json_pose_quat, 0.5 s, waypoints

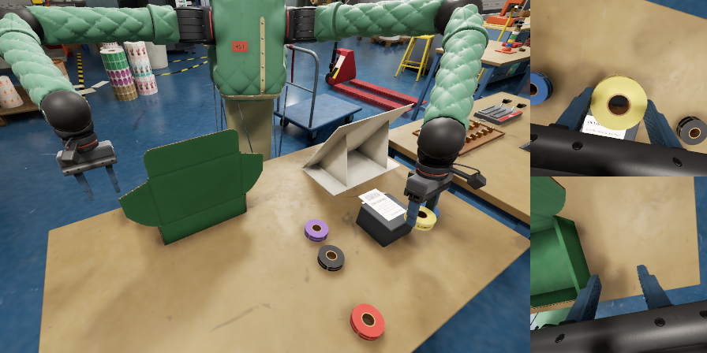R 783 -420 159, 16 7 -98, 42 -91 0, 50. L 911 381 129, 16 8 -98, 43 -90 0, 66. Base. Camera 1326 -65 611, -78 9 -62, 10 99 1
{"right": {"position": [0.783, -0.420, 0.159], "rotation": [0.020, -0.973, -0.214, -0.085], "gripper": 0.050}, "left": {"position": [0.911, 0.381, 0.129], "rotation": [0.022, -0.972, -0.218, -0.088], "gripper": 0.066}, "base": [0.000, 0.000, 0.000]}

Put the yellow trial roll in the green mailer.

{"left": {"position": [0.816, 0.220, 0.136], "rotation": [0.020, -0.972, -0.218, -0.086], "gripper": 0.056}}
